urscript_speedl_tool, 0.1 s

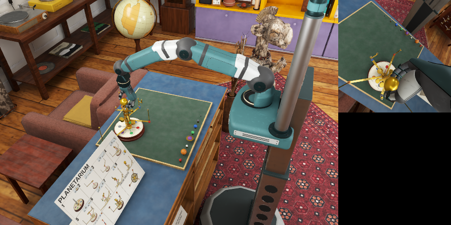R -286 997 1242, -53 80 28, 71 59 -37, 37, tips 15 20 124, 23 72 125, 6 72 125. Base. Camera 1241, -3 66 75, 100 4 0

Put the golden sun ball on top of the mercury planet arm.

speedl(in_tool([0.000, 0.000, 0.000, 0.00, 0.00, 0.00]), a=5)
rq_move(196)
set_thumb([0.000, 0.000, 0.000])
set_index([0.000, 0.000, 0.000])
set_middle([0.000, 0.000, 0.000])
set_base([0.000, 0.000, 0.00])
